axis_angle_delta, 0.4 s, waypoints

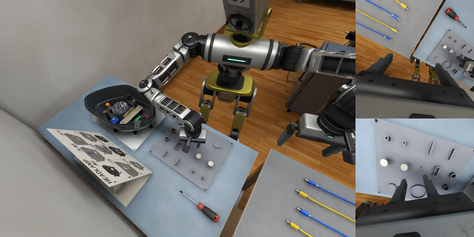R 433 -103 117, -1 -1 -100, 18 -98 0, 42. L 459 240 366, 0 0 -100, 0 -100 0, 110. Base. Camera 763 -15 836, -52 -23 -82, -32 94 -7

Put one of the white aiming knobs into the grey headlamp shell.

right position: 1.6 3.7 -5.4; rotation: 0.00 -0.07 1.00 4.0
left position: 0.0 0.0 0.0; rotation: -0.85 0.52 0.02 0.1
